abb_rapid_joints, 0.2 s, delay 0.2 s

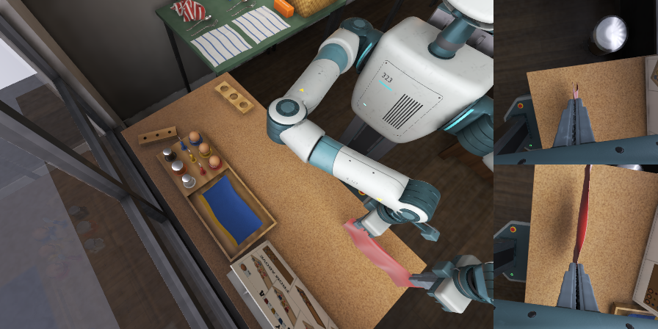R joints 93 -10 -83 93 93 -96 14, 446 203 173, 0 0 -100, 100 -2 0, 2. L joints 92 75 -81 127 -84 98 -39, 446 406 172, 0 1 -100, 100 -1 0, 2. Torso joints 658. Base. Camera 798 84 892, -27 -33 -91, -77 64 -1
T_ROB_R: MoveAbsJ [92.6,-10.1,-83.3,92.6,92.8,-96.2,14.1], vmax, fine, tool0;
T_ROB_R: g_MoveTo 2.2;
T_ROB_L: MoveAbsJ [91.8,75.0,-81.4,126.6,-83.9,98.2,-38.5], vmax, fine, tool0;
T_ROB_L: g_MoveTo 2.1;
Set_torso [658.4];
Set_base [0.0,0.0,0.0];

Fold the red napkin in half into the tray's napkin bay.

T_ROB_R: MoveAbsJ [92.5,-9.4,-83.2,93.5,92.8,-96.3,14.3], vmax, fine, tool0;
T_ROB_R: g_MoveTo 3.5;
T_ROB_L: MoveAbsJ [91.9,74.4,-81.4,126.9,-83.7,98.2,-37.6], vmax, fine, tool0;
T_ROB_L: g_MoveTo 3.5;
Set_base [0.2,-0.2,0.0];
